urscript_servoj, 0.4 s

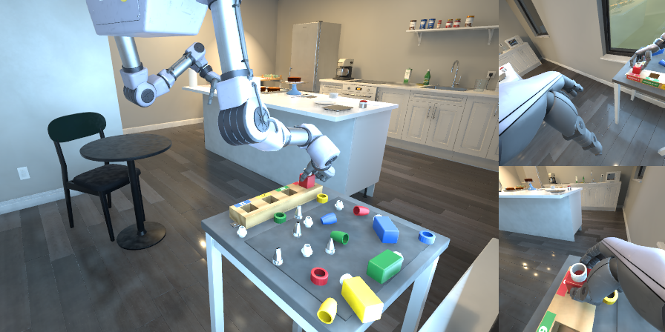R joints -12 17 90 52 -38 4, 412 -275 927, 10 59 -80, 98 -19 -2, 37, tips 15 20 124, 23 72 125, 5 72 125, -12 43 56, -28 40 51. L joints 9 12 114 48 -95 -16, 460 194 1146, -18 -26 -95, -77 64 -3, 96, tips 15 12 123, 26 -105 124, 5 -106 125, -16 -106 122, -40 -102 103. Torso joints 713. Base. Camera -470 -720 1347, 72 59 -37, 63 -77 1
servoj([-0.2122, 0.2910, 1.5691, 0.9093, -0.6566, 0.0630]) # right
rq_move(157) # right
set_thumb([0.015, 0.020, 0.124]) # right
set_index([0.023, 0.072, 0.125]) # right
set_middle([0.005, 0.072, 0.125]) # right
set_ring([-0.012, 0.043, 0.056]) # right
set_little([-0.028, 0.040, 0.051]) # right
servoj([0.1642, 0.2092, 1.9925, 0.8458, -1.6544, -0.2856]) # left
rq_move(0) # left
set_thumb([0.015, 0.012, 0.123]) # left
set_index([0.026, -0.105, 0.124]) # left
set_middle([0.005, -0.106, 0.125]) # left
set_ring([-0.016, -0.106, 0.122]) # left
set_little([-0.040, -0.102, 0.103]) # left
set_torso([0.713])
set_base([0.000, 0.000, 0.0000])

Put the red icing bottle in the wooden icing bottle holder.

servoj([-0.2132, 0.2910, 1.5681, 0.9094, -0.6565, 0.0623]) # right
rq_move(120) # right
set_thumb([0.015, 0.012, 0.124]) # right
set_index([0.024, 0.081, 0.125]) # right
set_middle([0.005, 0.081, 0.125]) # right
set_ring([-0.012, 0.041, 0.059]) # right
set_little([-0.027, 0.038, 0.053]) # right
